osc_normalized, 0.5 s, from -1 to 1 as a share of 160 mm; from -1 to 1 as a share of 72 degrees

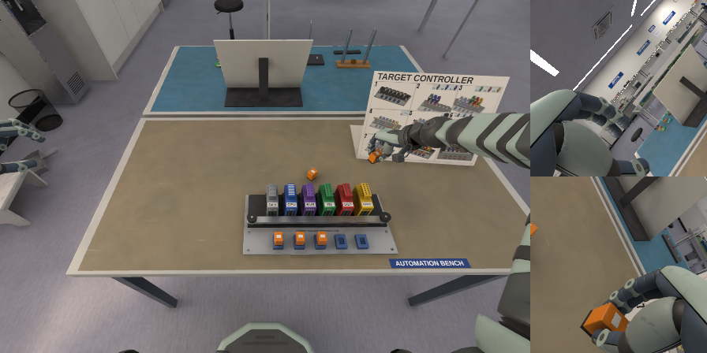R 619 -337 958, 4 1 -100, 92 40 4, 17, tips 12 23 104, 20 52 106, 6 52 105, -8 34 49. L 424 418 1183, 61 -22 -76, -71 27 -65, 34, tips 13 -16 104, 20 -63 105, 5 -63 105, -8 -34 55. Base. Head 0 53. Camera 129 0 1494, 61 0 -80, 0 -100 0

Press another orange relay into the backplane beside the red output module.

[-0.545, 0.290, 0.118, 0.017, -0.024, 0.273, 0.94, 0.000, 0.000, 0.000, 0.000, 0.000, 0.000, 0.000, 0.000, 0.000, 0.000, 0.006, -0.004, -0.001, -0.001, 0.001, 0.000, 0.000, 0.000, 0.14, 0.000, 0.000, 0.000, 0.000, 0.000, 0.000, 0.000, 0.000, 0.000, 0.000, 0.000, 0.000, 0.000, 0.000, 0.000, 0.000, 0.000]
